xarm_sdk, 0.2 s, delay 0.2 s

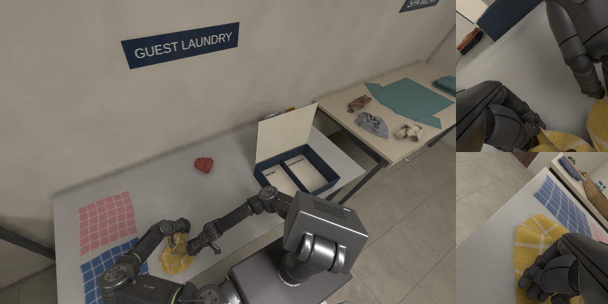R 336 186 11, 4 2 -100, 7 100 2, 0, tips 11 54 98, 18 38 104, 4 33 102, -11 38 102, -23 40 92. L 452 185 12, -3 -3 -100, -22 98 -2, 0, tips 12 -43 102, 19 -44 106, 3 -41 105, -11 -38 102, -23 -40 92. Base. Camera 51 213 1116, 54 -33 -77, -47 -88 5
right.set_servo_cartesian([335.5, 185.9, 11.3, 178.8, 2.0, 176.1])
right.set_gripper_position(0)
right.move_thumb(10.7, 54.4, 97.9)
right.move_index(18.0, 37.5, 103.8)
right.move_middle(4.0, 32.7, 101.8)
right.move_ring(-10.9, 38.3, 102.0)
right.move_little(-23.3, 40.0, 91.9)
left.set_servo_cartesian([452.4, 185.1, 12.3, -179.0, -2.0, -167.5])
left.set_gripper_position(0)
left.move_thumb(12.0, -43.3, 102.0)
left.move_index(19.3, -43.9, 106.1)
left.move_middle(2.7, -41.1, 105.0)
left.move_ring(-10.8, -38.4, 101.8)
left.move_little(-23.3, -39.9, 92.0)
base.move(0.0, 0.0, 0.0)

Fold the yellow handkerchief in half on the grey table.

right.set_servo_cartesian([335.6, 184.4, 14.5, 178.8, 2.0, 176.1])
right.move_thumb(17.7, 73.9, 82.9)
right.move_index(14.9, 20.4, 93.2)
right.move_middle(4.5, 30.7, 99.8)
right.move_ring(-10.9, 41.3, 102.5)
right.move_little(-24.2, 42.5, 92.4)
left.set_servo_cartesian([452.3, 183.4, 12.6, -178.9, -2.0, -167.5])
left.set_gripper_position(3)
left.move_thumb(20.0, -78.3, 74.0)
left.move_index(14.0, -15.1, 88.4)
left.move_middle(5.0, -29.1, 97.0)
left.move_ring(-10.7, -38.2, 101.7)
left.move_little(-23.2, -39.9, 92.0)
